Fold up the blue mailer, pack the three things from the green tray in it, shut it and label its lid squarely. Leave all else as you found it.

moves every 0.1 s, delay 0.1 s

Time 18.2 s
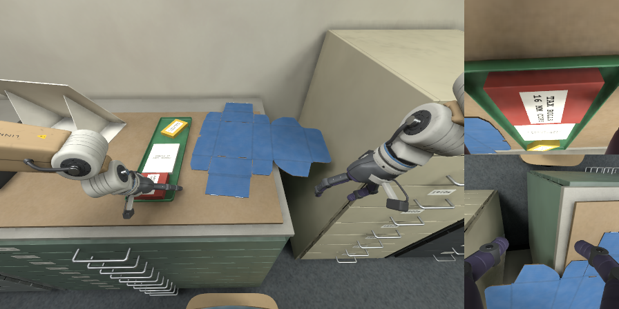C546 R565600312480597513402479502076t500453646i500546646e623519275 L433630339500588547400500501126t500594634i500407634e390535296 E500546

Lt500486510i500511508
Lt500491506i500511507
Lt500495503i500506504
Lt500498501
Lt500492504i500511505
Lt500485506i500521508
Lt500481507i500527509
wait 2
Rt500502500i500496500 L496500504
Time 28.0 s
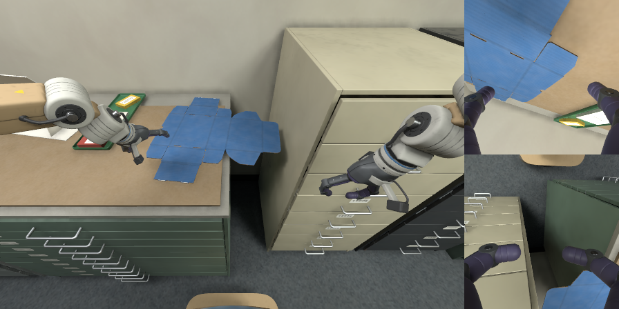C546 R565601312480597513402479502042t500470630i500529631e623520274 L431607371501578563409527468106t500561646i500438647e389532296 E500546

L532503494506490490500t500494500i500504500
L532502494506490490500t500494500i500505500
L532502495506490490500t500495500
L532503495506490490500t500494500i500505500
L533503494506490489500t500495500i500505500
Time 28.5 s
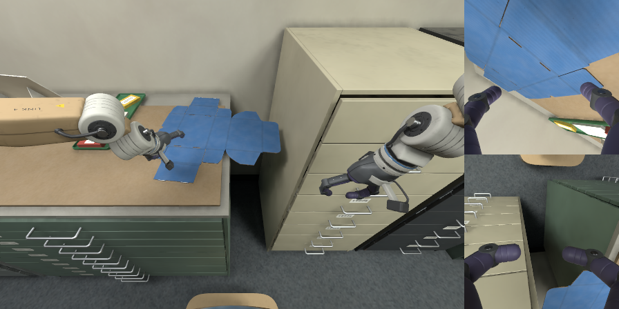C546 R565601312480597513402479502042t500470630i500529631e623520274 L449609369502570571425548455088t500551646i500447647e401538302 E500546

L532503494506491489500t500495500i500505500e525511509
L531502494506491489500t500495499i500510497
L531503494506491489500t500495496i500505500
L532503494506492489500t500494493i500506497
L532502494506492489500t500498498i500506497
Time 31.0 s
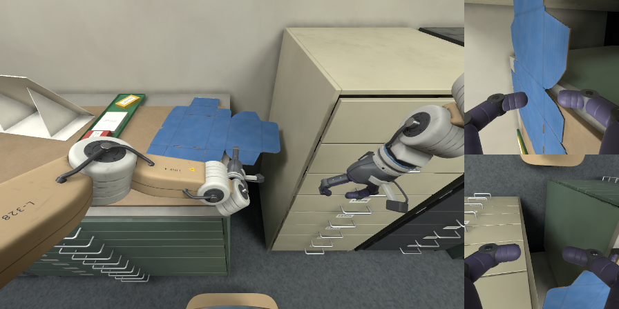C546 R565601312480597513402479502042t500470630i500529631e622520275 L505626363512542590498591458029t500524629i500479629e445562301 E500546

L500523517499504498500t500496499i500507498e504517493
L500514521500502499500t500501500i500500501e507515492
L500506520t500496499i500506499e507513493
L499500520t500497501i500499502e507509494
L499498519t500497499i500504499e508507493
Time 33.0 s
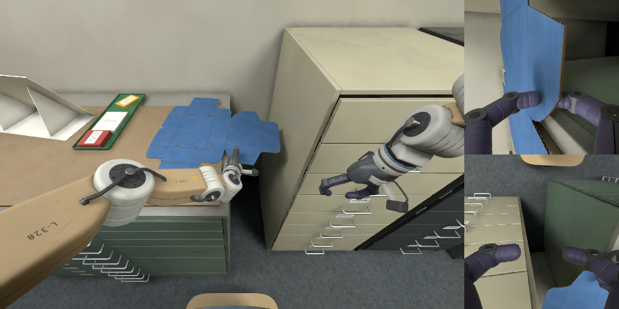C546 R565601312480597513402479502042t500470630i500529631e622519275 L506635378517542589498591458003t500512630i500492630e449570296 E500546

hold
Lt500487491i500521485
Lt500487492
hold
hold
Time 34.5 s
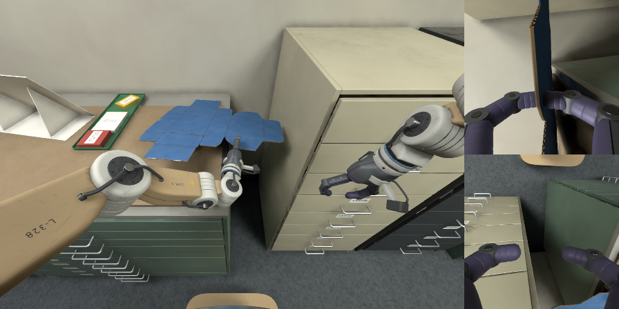C546 R565601312480597513402479502042t500470630i500529631e622520275 L506612378518506598491600496000t500508628i500493630e448566299 E500546

L496461497520502503500e503503497
L494463495519503503500e499515494
L491464493519505503500i500521483e495524491
L487464491520506503500e491524491
L483470488517506502500e488517494
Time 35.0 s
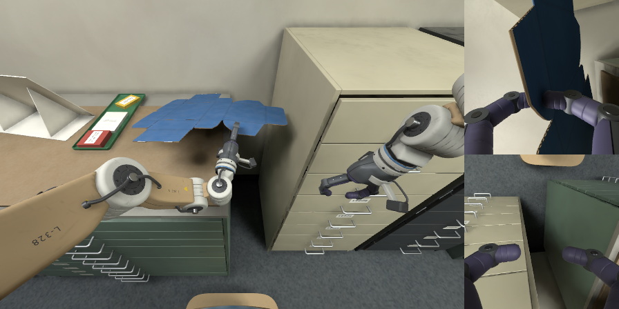C546 R565601312479597512402479502042t500470630i500529631e622519275 L503592376525476594488595527000t500509629i500493631e445571297 E500546

L481481486511506501500e484510499
L480490486506506501500e481505502
L480496486504506501500e477508500
L479497485503506500500e464518493
L470496480503509500500e446518491
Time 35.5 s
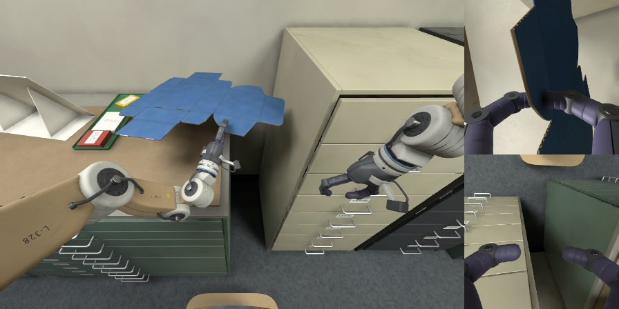C546 R565601312479597512402479502042t500470630i500529631e622520274 L494588370535469589490593536000t500509629i500493631e432575297 E500546

L458494474504513500500e434508491
L452496469503516499500e430499488
L454497469502517499500e434495483
L455497469502517500500e437493477
L455498468502518500500t500490494i500521481e441492471
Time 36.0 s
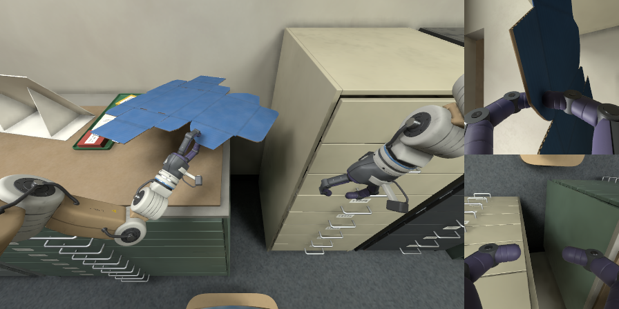C546 R565601312480597512402479502042t500470630i500529631e623520274 L472587356555467577501592539000t500509629i500493631e397574291 E500546

L455498468502518500500e447492467
L454498469502518500500e453492464
L455500469501518500500e461492464
L456503469499519501500e470493468
L458510470496518503500
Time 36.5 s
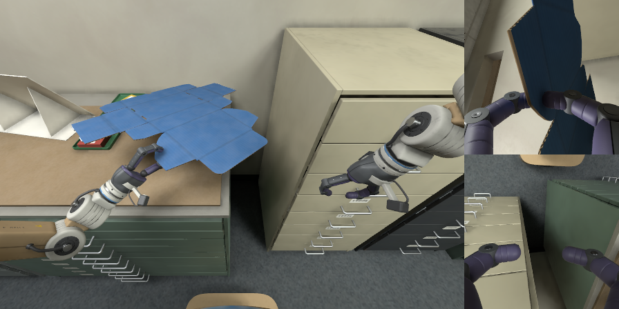C546 R565601312480597513402479502042t500470630i500529631e623520275 L449588340576468556512592537000t500508628i500493630e373569273 E500546

L459516471494517505500
L460519473493516506500
L460521473492516507500
L462521473492515508500
L463521473492515509500e498512484
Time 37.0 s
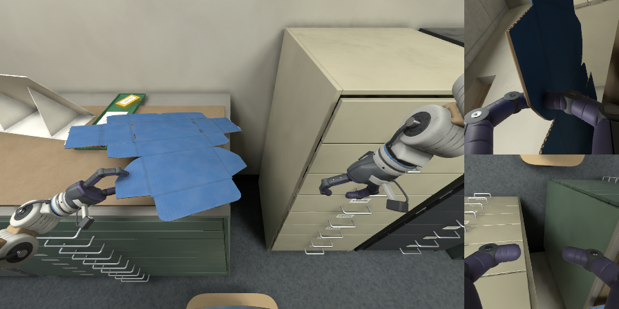C546 R565601312480597513402479502042t500470630i500529631e623520275 L428599326592484536509598520000t500509628i500493630e367566263 E500546

L465521475493515509500e503519485
L465523475493515510500
L467525476493513511500t500491495
L468526477493513512500
L471525479493512512500
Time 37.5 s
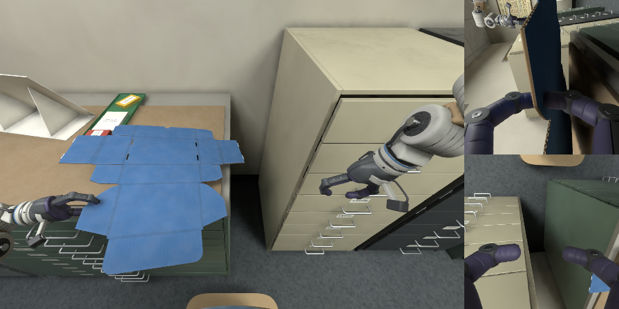C546 R565601312480597513402479502042t500470630i500529631e623520275 L410612313599505513494600507000t500508628i500495629e368574258 E500546

L473526480493512514500
L478528483494510515500
L482531486494508516500e508500517
L487532490494506518500e507498516
L492531494494504518500e508501514
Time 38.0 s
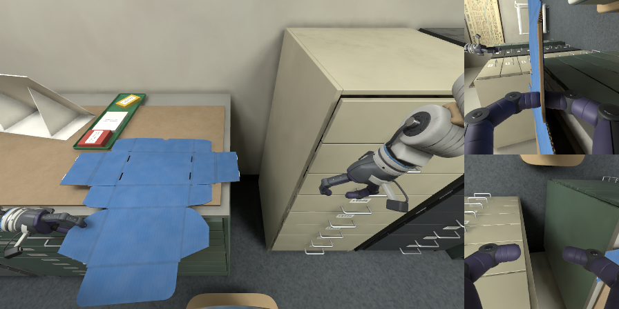C546 R565601312480597513402479502042t500470630i500529631e623520275 L398629305595532495468595500000t500509629i500495629e372576264 E500546

L497520497496502513500e507503509
hold
Lt500488493
hold
hold
L501499498499501501500
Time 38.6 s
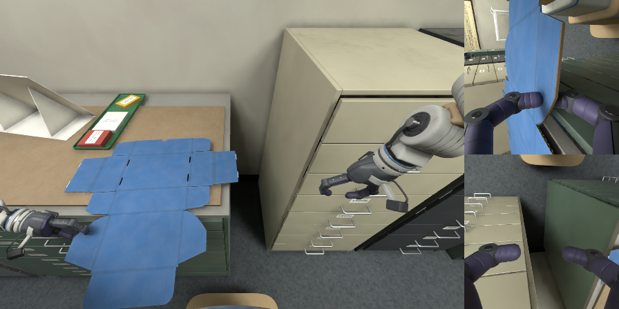C546 R565601312480597513402479502042t500470630i500529631e623520275 L397635305591542493458591498000t500511630i500494629e373576266 E500546

L501499497499503501500
L501499497500505500500
L501499497500505500500t500489494i500516487
L501499497t500496498i500507496
Lt500501500i500499500
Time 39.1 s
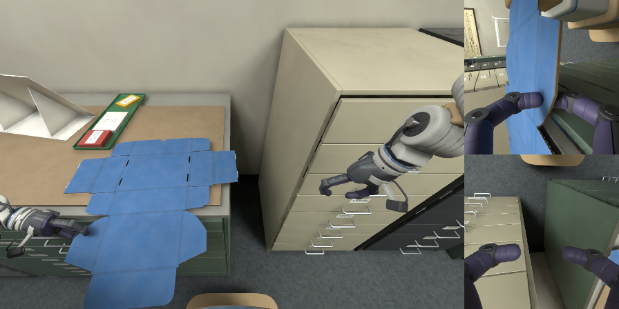C546 R565601312480597512402479502042t500470630i500529631e623520275 L397635304590541487458591500000t500511630i500494629e375577268 E500546

Lt500503499i500497500
L501498499t500505499i500495500
L501498499500501500500t500509499i500488501
Lt500507500i500490502
Lt500502500i500493501
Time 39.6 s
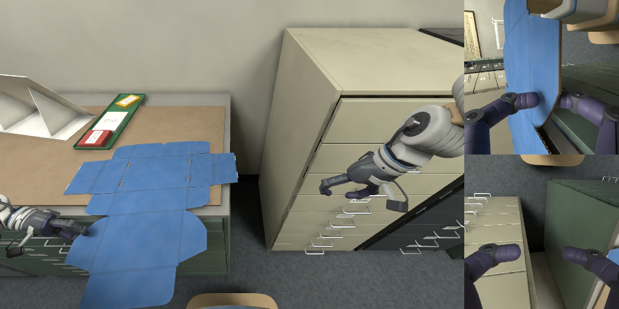C546 R565601312480597513402479502042t500470630i500529631e623520275 L397635304590541486458591500016t500519630i500486629e375577268 E500546

hold
hold
L499498499500499500500t500501500i500498500
L485497497500496500500e495495497
L471495496500493501500t500503500i500496500e491492495
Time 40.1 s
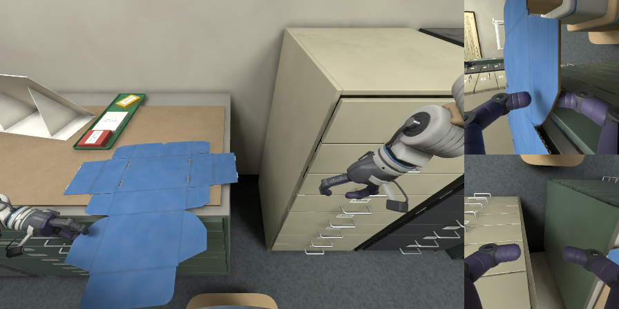C546 R565601312480597512402479502042t500470630i500529631e623520275 L395635304590541488458591499022t500520630i500481630e374576267 E500546

L473485496501494501500e485482493
L485472498t500504500i500496500e480472492
L500460499t500504500i500496500
L510455499
L510466498
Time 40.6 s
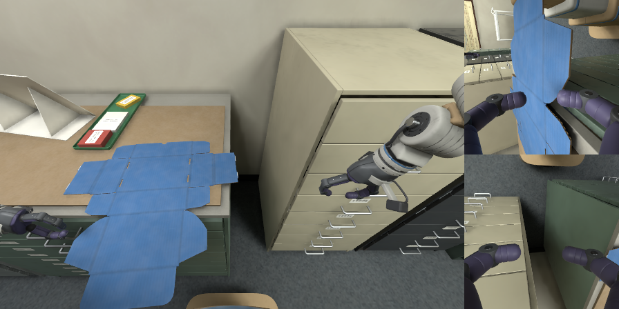C546 R565601312480597512402479502042t500470630i500529631e623520275 L388623304590542493457590498032t500525630i500476630e367565264 E500546

L506485498499500499500
hold
L502498499500500499500
hold
B501505501
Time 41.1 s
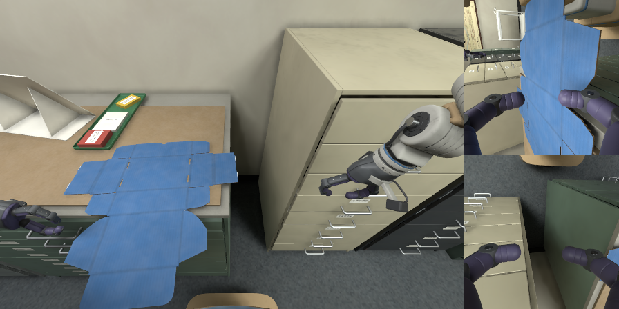C546 R565601312480597512402479502042t500470630i500529631e623520275 L390617303591542493458591497034t500525630i500475630e363559262 E500546

B504516503
B508529505
L496501500 B511541508
B514550510
B516558511
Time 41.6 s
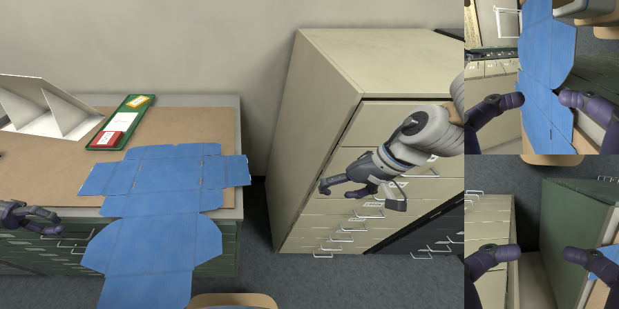C546 R565601313480597512402479502042t500470630i500529631e622520276 L389617304591542493458591497034t500525630i500475630e362559262 E500546

B517562512
B517562512
B516560511
B515557511
B513550510
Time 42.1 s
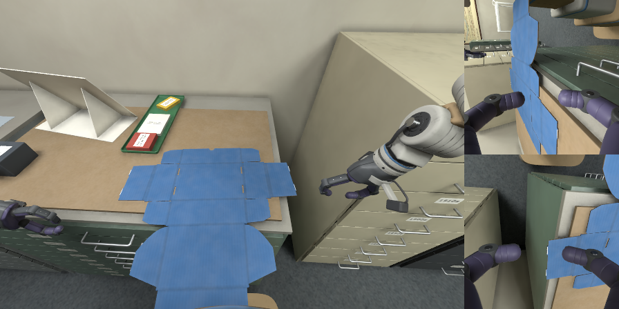C546 R565601312480597512402479502042t500470630i500529631e624520275 L390617303591541493458591497034t500525630i500475630e364559262 E500546

B511540508
B508527505
B504515503
hold
hold
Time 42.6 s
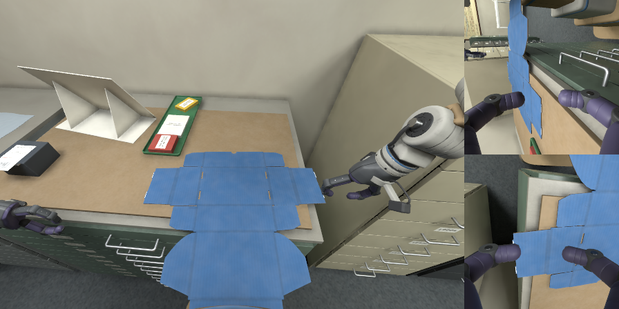C546 R566601312480597512402479502042t500470630i500529631e626520273 L391617303591541493458591497034t500525630i500475630e365559261 E500546

hold
hold
hold
hold
hold
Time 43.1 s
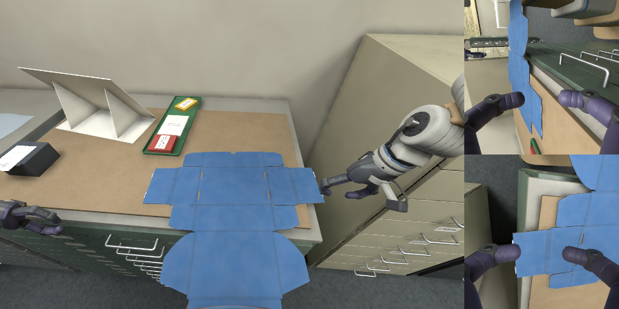C546 R565601312480597512402479502042t500470630i500529631e623520275 L390617303591541493458591497034t500525630i500475630e363559262 E500546

R499500501 L504498501
R488505516501500501500 L516496516500498497500
R476511533502501501500 L528495532500496494500
R471514541503501501500 L534495540500495493500
R469514543503501502500 L537494541500495493500
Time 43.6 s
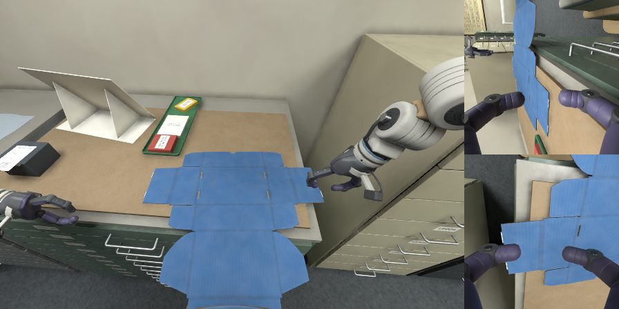C546 R557605324479597514402478503042t500470630i500529631e615521285 L399616315594535496465593495034t500525630i500475630e367562267 E500546

R469513542504501502500 L539493539500495494500
R469513541504500502500e463509525 L539493537500495496500t500501500i500499500
R469513541504500502500e461511523 L540493536499495497500
R470513541504501502500e460512520 L541494535499495498500
R469514542504501502500 L543495535499496499500
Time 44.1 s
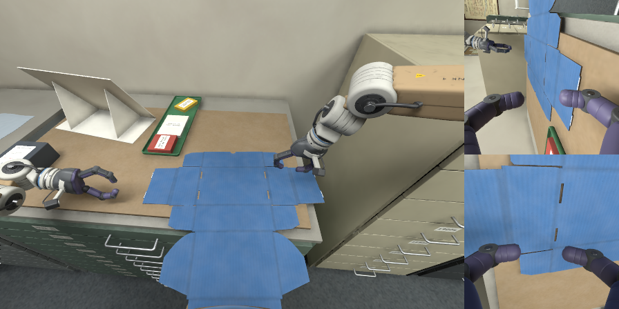C546 R541613347476595519403475502042t500470630i500529631e595527298 L420613335596528503473596491035t500526630i500474630e376564278 E500546

R469514543505501502500 L544495533498496501500t500501500
R470513542505501502500 L545496531498496503500
R471512539504501502500 L547498529498496505500i500499500
R482507523 L547500527499497508500
R494501508 L548502526499497511500t500501500i500499500
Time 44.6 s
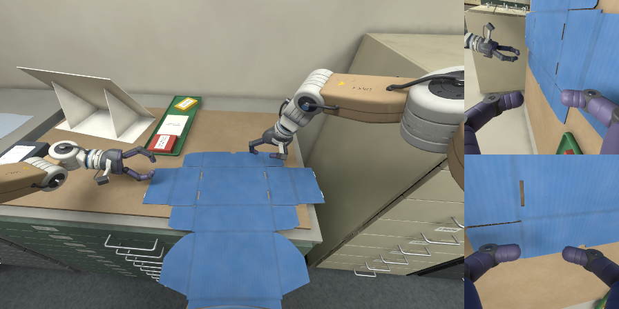C546 R527619367474594523404473502042t500470630i500529631e572536303 L444613351594534508468594486037t500527630i500474630e387559290 E500546

L548504524500497515500
L542506520501498518500i500499500
L533507516502499519500e526470519
L523508512503499520500
L515507508503499520500
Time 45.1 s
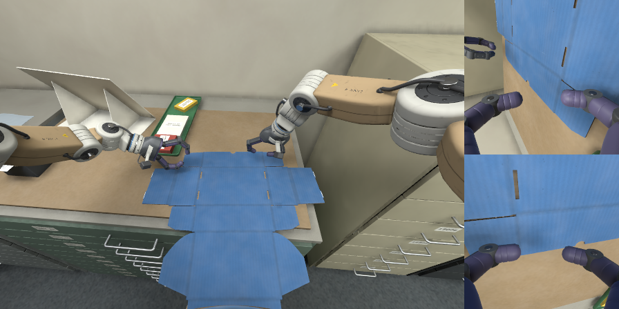C546 R526619367474593524404472502042t500470630i500529631e571536303 L463618361580559511442580487039t500528630i500472631e401544301 E500546

L511505507504500520500t500501500i500499500
L507503506504500519500
L502502505504501519500
L499501504505501519500
L496499504505501520500
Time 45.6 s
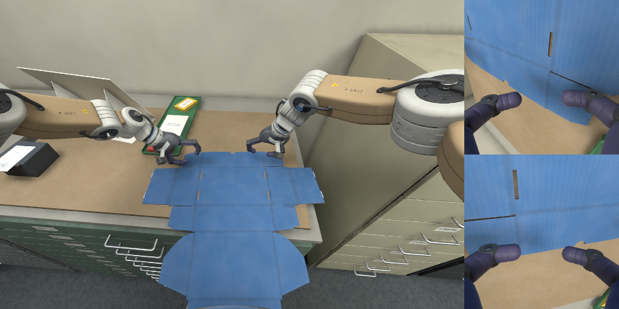C546 R526619367474593524404472502042t500470630i500529631e571536303 L465621365558580516420560493040t500529630i500472631e410534304 E500546

L494497504505502519500
L492495503504502519500
L490494502505502519500
L490492502504503518500
L494494500502502512500
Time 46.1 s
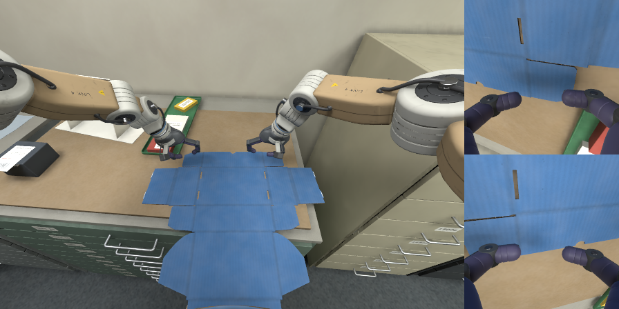C546 R526619367474593524404472502042t500470630i500529631e571536303 L460621368530593522405531501041t500529630i500472631e419525305 E500546

hold
hold
hold
hold
R493508499501500499500t500502500i500499500 L497510499501500502500t500499500i500501500
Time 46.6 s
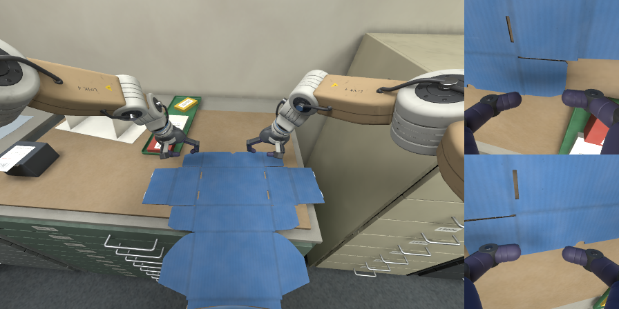C546 R526619367474593524404472502042t500470630i500529631e571536303 L459620369524594523403524502041t500529630i500472631e423523305 E500546

R486518501501500498500t500504499i500496499 L494521501501500504500t500497499i500504499e505526505
R482522501500500498500t500505500i500495500 L492527501500500504500t500496500i500504500e507532505
R484521501500500498500t500503499i500496499 L492525501500499504500t500497499i500504499e509530503
R489521499t500502500i500498500 L496521500500500504500t500498500i500502500e511526502
R497519498t500501499i500496498 L501515498500500503500t500499499i500504499e510523502
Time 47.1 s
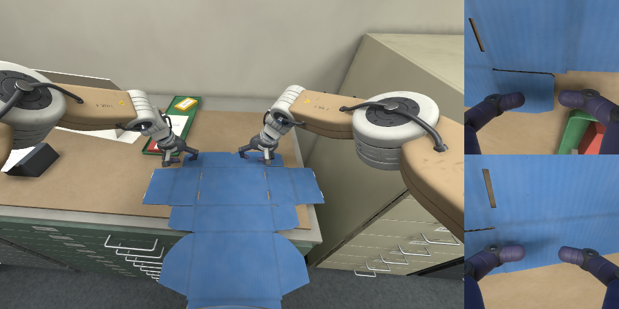C546 R519630369477594524403476502033t500475629i500524630e557545302 L456632370517596523402517502032t500525629i500476630e426535306 E500546

R501512497501500500500t500500501i500499501 L507507498501500501500t500500501i500500501
Rt500501500i500496499 L510501498501499499500t500499500i500504499
Rt500498502i500501501 L510499498500500495500t500500502i500499501
L507496498500500491500
L507493498500500486500e476508498
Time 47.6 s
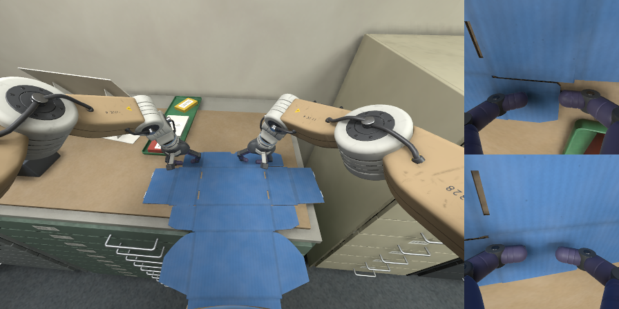C546 R519633370478594525403477502029t500477629i500522630e554548302 L458634370520595524402520502031t500526629i500478630e426539307 E500546

Rt500498503 L506489498500500482500e467512495
Rt500498503 L507486499500501479500i500499500e467513493
L508482499501501478500t500494498e470510494
Rt500498503 L511482498501501479500t500492498
Rt500498503 L515482498500501480500t500490497
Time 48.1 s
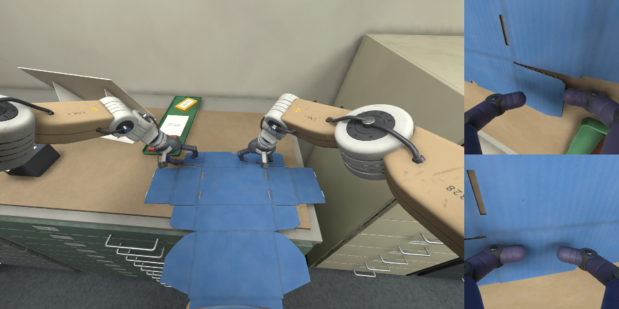C546 R520634370478594525403477502031t500476629i500523630e554548302 L461627370551583524415552501037t500530632i500476631e408543304 E500546

L520483498500501484500t500490497
L525484498500501489500t500490498
Rt500498503 L531488497500501494500
L535493497
Rt500499504 L539500496500500501500t500503506
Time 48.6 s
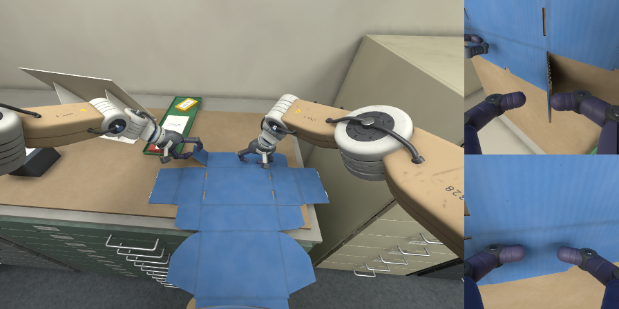C546 R520633370478594525403477502032t500475629i500523630e555548302 L471620371563574523424565502023t500515624i500476631e408544304 E500546

L537507498500500504500t500507506
Rt500498504 L529507499500500504500t500505503
Rt500497504 L525510498500500504500t500505502
L520515498501500504500t500504502
Rt500496504 L516518499501500504500
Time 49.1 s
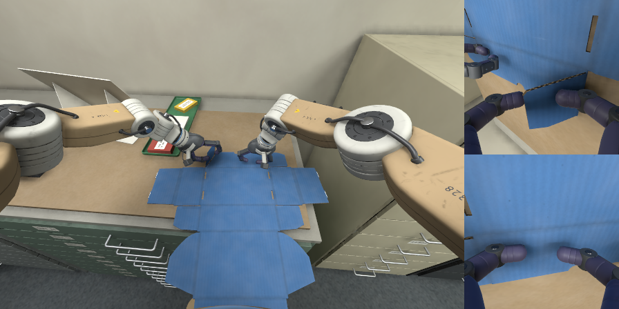C546 R519633370478594525403477502031t500476630i500523630e553548302 L485625370558578523420560502032t500523630i500475631e418546306 E500546

L509513499t500503501
L503504499500499501500
L501501498
L500499497
L498490493500500500500
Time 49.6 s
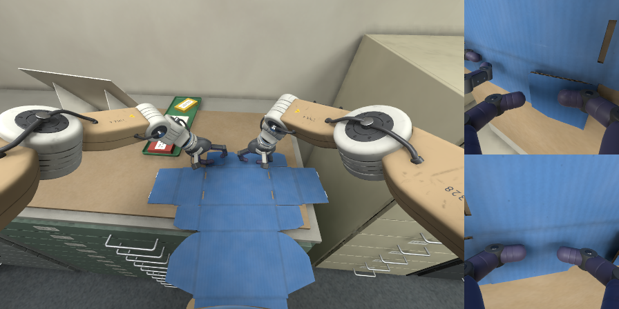C546 R519633370478594525403477502031t500476630i500523630e553548302 L488629370555580523417556502033t500525631i500476631e425548307 E500546

R499503496t500496504 L495479487500500501500
R499494496 L492473474499501504500e475470499
R502485496 L491477463499501508500e478465498
R519486497500500500500 L494495471499501514500t500499499e503478500
R536492497500500499500t500502497 L500511488499500517500e531493504
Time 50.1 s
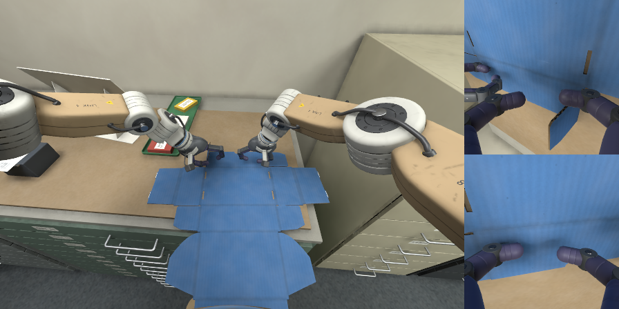C546 R522629369478594525403477502035t500472634i500523630e560544303 L484621358546586523411546502034t500526631i500476631e417535306 E500546

R546499497500500499500 L503522496499500519500
R547498498500500498500t500503497 L503519499500500518500t500499500
R546499497 L501512499500500512500t500499500
R540499497500500498500 L500503498500500505500
R525499497500500498500
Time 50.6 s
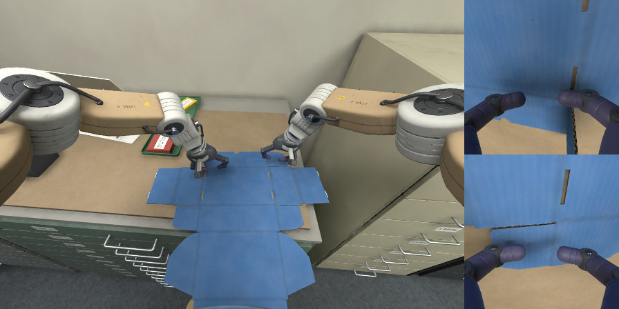C546 R544629369481595525402480502031t500476630i500523630e577540303 L484629357524595522403524502032t500525630i500476631e431535306 E500546

hold
hold
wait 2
R500498498
L498499498
hold
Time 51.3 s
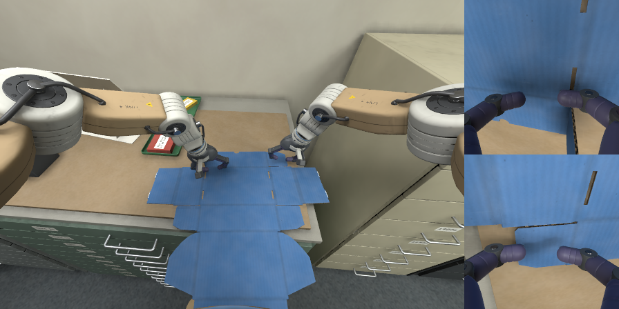C546 R547629368482595525402481502031t500476630i500523630e579540303 L484629357524595522403524502032t500524630i500476631e432535306 E500546

hold
hold
R508504498500500499500 L507504499
R515509498500500498500 L513509499
R512512498500500498500 L511511498
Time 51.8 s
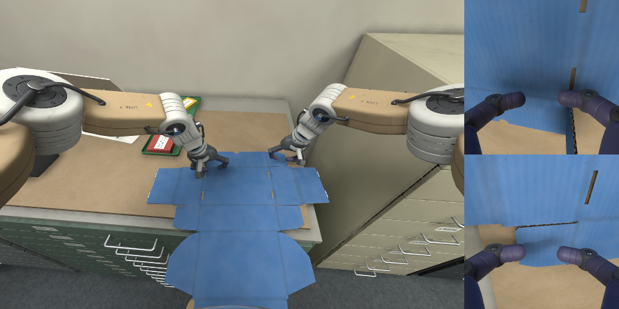C546 R549630369483595525402482502031t500476630i500523630e580541303 L486630357524595522403524502032t500524630i500476631e435538306 E500546

R503511498500500498500 L504510498
R494507497 L499507498
R488502497500500501500 Lt500501501
R489499498500500505500t500499501
R492497498500500509500 Lt500502502
